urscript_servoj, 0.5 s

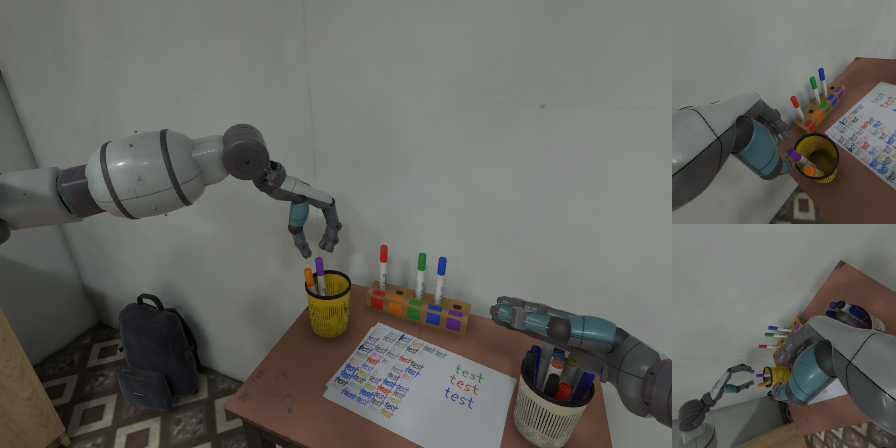R joints 19 30 -3 83 98 -68 40, 640 -245 248, -11 99 0, 81 10 -57, 40, tips 21 28 153, 34 88 155, 9 88 155. L joints 36 35 -38 98 34 -63 28, 693 160 188, -4 -12 -99, -98 20 2, 30, tips 21 -33 153, 34 -83 155, 9 -83 154. Torso joints 561. Base. Camera 182 -328 595, 68 58 -45, 64 -77 -2
servoj([0.3249, 0.5284, -0.0522, 1.4456, 1.7061, -1.1930, 0.7024]) # right
rq_move(169) # right
set_thumb([0.021, 0.028, 0.153]) # right
set_index([0.034, 0.088, 0.155]) # right
set_middle([0.009, 0.088, 0.155]) # right
servoj([0.6287, 0.6118, -0.6594, 1.7118, 0.6021, -1.1043, 0.4898]) # left
rq_move(190) # left
set_thumb([0.021, -0.033, 0.153]) # left
set_index([0.034, -0.083, 0.155]) # left
set_middle([0.009, -0.083, 0.154]) # left
set_torso([0.561])
set_base([0.000, 0.000, 0.0000])

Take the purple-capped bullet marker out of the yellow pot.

servoj([0.3244, 0.5282, -0.0523, 1.4446, 1.7063, -1.1932, 0.7017]) # right
rq_move(168) # right
servoj([0.6460, 0.6369, -0.7131, 1.6290, 0.7728, -0.9617, 0.2446]) # left
set_thumb([0.022, -0.033, 0.153]) # left
set_middle([0.009, -0.084, 0.155]) # left
set_base([0.000, 0.000, -0.0001])
